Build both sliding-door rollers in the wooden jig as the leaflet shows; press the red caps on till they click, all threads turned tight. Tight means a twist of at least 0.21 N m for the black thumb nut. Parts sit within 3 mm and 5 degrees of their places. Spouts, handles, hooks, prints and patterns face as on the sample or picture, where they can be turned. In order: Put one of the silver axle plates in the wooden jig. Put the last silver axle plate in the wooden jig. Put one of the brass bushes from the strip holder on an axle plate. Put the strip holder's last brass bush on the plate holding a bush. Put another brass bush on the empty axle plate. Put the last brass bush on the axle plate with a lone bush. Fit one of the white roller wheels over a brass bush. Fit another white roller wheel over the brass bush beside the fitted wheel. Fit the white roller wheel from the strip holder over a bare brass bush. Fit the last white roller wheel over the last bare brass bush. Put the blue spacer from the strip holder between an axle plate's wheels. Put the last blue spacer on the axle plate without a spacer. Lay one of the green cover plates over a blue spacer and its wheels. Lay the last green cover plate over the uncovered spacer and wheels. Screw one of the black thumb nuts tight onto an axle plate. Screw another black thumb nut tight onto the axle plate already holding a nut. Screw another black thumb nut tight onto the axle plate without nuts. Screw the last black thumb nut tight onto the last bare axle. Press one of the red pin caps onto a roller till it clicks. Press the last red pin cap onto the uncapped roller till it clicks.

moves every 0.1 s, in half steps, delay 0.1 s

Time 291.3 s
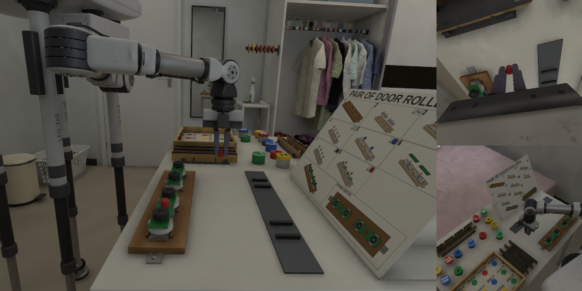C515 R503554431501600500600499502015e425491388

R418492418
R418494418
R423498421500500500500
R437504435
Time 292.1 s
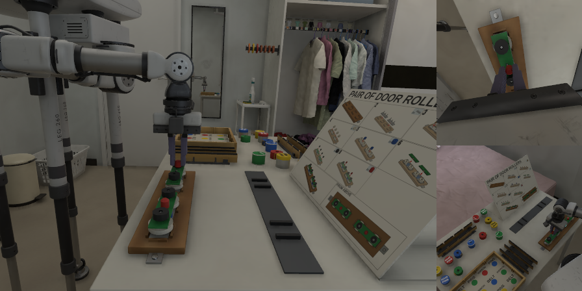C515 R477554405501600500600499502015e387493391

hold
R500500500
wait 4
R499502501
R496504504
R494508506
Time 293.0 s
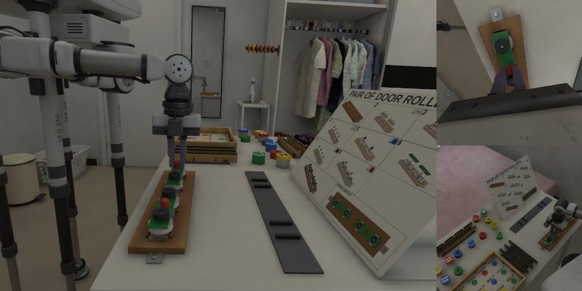C515 R477555405501600499600499502015e386493391

R497510503
R500512500
R500512500
R500510500
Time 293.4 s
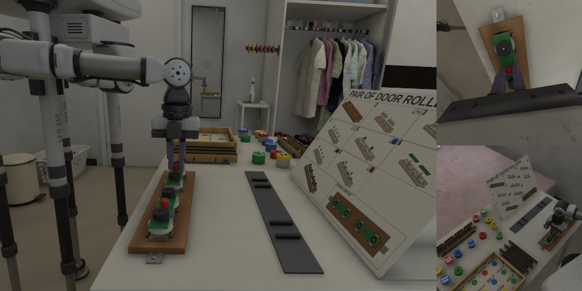C515 R476556405501600499600499502015e386494391

R500506500
R500504500
hold
hold
R500502500500500500513
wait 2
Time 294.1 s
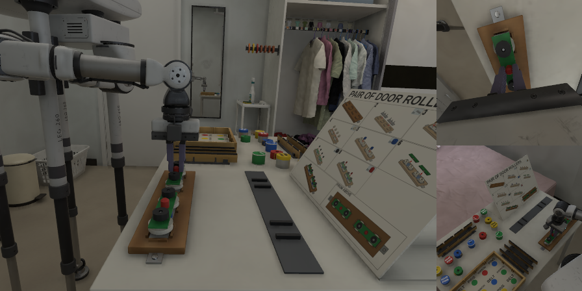C515 R476558405501600499600499502015e386495391

hold
hold
hold
R500488500
R500478500
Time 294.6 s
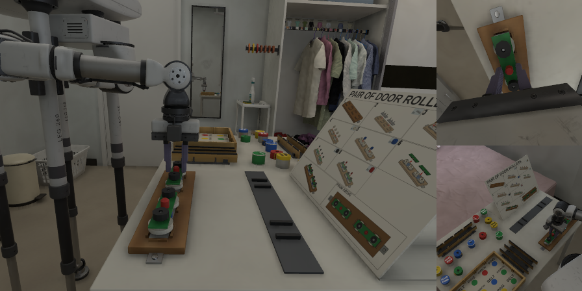C515 R476558405501600499600499502028e386495391

R500478500
R500484500
hold
hold
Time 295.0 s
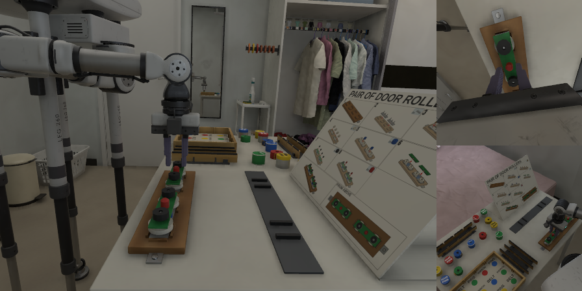C515 R476554405501600499600499502028e386493391

hold
R500500500500500500472
hold
hold
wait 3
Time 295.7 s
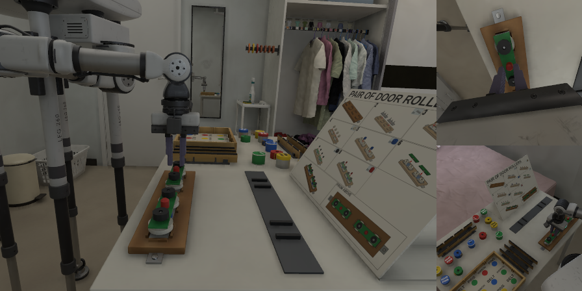C515 R476554405501600499600499502011e386493391

hold
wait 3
R500502500
R500508500
R500512500
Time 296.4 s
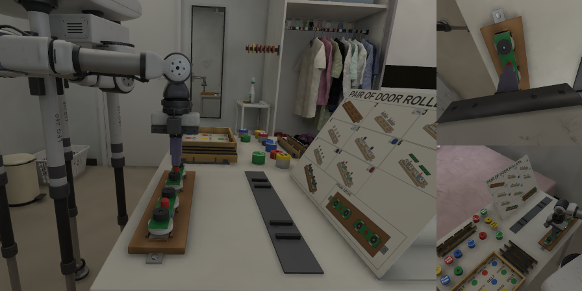C515 R476554405501600499600499502000e386493391

R501512501
R501514501
R500518500
R500522500
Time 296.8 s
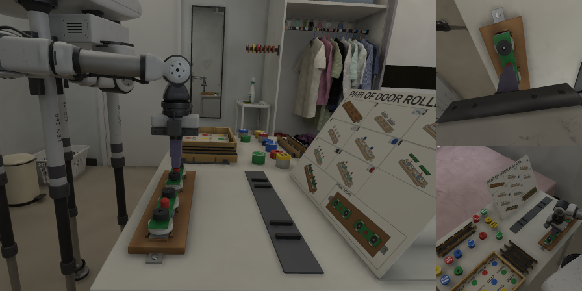C515 R476555405501600499600499502000e386493391

R501526499
R501532499
R501536499
R501504499
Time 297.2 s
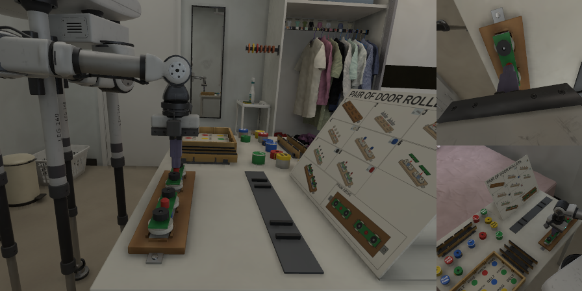C515 R476555405501600499600499502000e386494391

hold
hold
hold
hold
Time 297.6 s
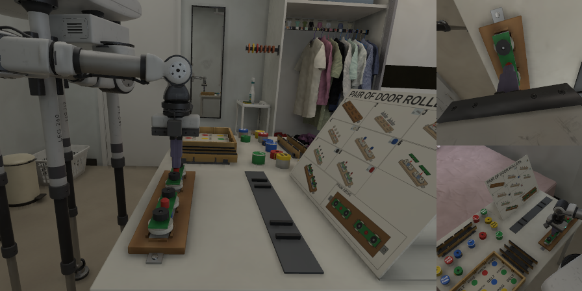C515 R476555405501600499600499502000e386493391

hold
R499502501500500500540
R499494501500500500540
R499480501501500501540
R500454500500500500540
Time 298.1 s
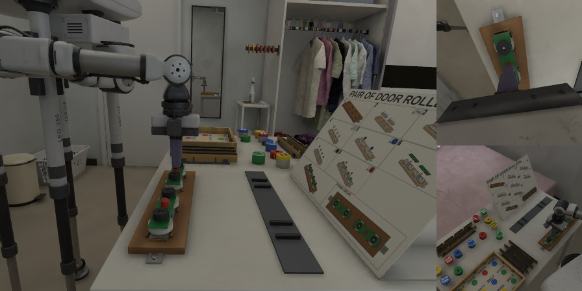C515 R476555405501600499600499502000e386493391

R501432499500500500540
R500414500500500500540
R500406500500500500530
R500416500
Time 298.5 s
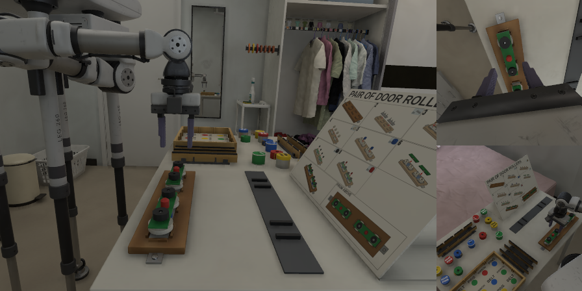C515 R476539405501600499600499502062e386487392

R500436500
R501462501
R503480500
R501492499
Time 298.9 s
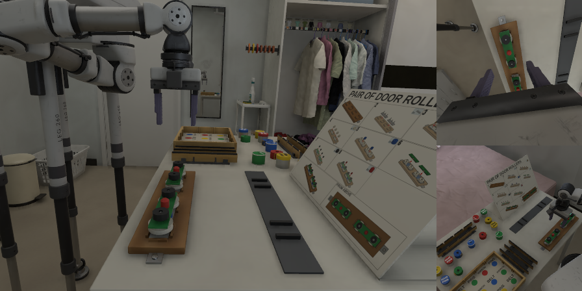C515 R476527406501600499600499503070e386480394

hold
hold
hold
hold
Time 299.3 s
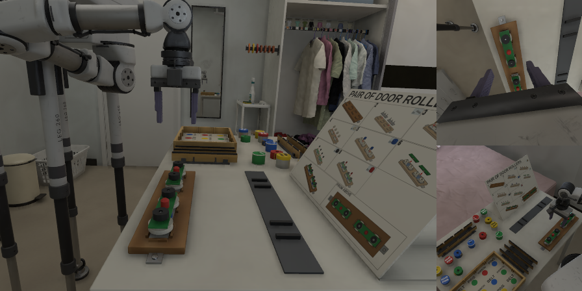C515 R476527405501600499600499502070e386480394

hold
hold
hold
hold
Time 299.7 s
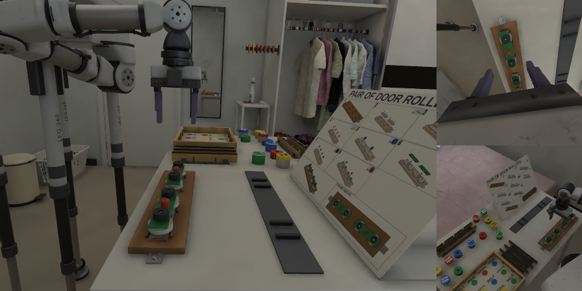C515 R476527405501600499600499502070e386480394

done
